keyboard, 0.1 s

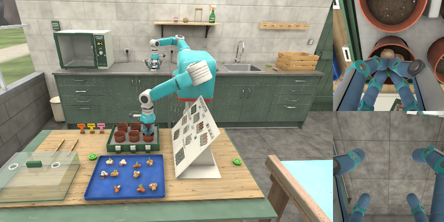R -102 447 1833, 0 100 1, -66 0 -75, 80, tips 0 -46 123, 46 0 123, 0 47 123, -47 0 123. L -93 591 917, -1 100 0, -75 -1 66, 5, tips 0 8 124, 9 0 124, 0 -10 124, -10 0 123. Base. Camera 692, 1 45 90, 100 -2 0

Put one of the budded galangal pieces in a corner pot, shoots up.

R> x1 L> r2 s1 z5 thumb 0 2 0 index 2 0 0 middle 0 -1 0 ring -1 0 0
